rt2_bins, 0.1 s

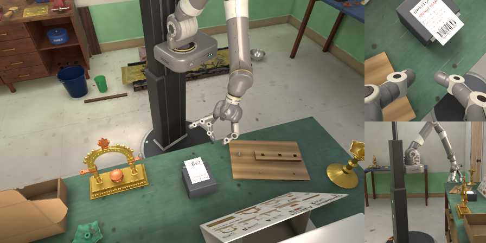R 500 -168 163, 8 -38 -92, -94 -34 6, 28, tips 0 -27 176, 30 124 157, 0 24 178, -30 122 160. Base. Camera 911 -705 960, -53 44 -72, 64 77 -1

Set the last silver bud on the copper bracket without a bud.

0 136 144 121 134 130 135 209 128 128 128 128 128 128 128 128 128 128 128 128 128 128 128
